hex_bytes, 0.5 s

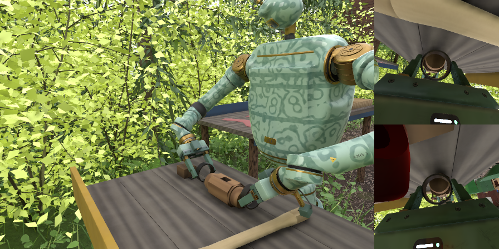R 46 375 880, 38 67 -64, 86 -1 51, 69. L 176 376 676, -39 67 63, -85 0 -52, 70. Base. Camera 1234, -1 22 98, 100 4 0

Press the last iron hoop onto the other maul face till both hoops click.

87382A92A7E98257D075A85F7FB92E7DB7E27FF75B800800800
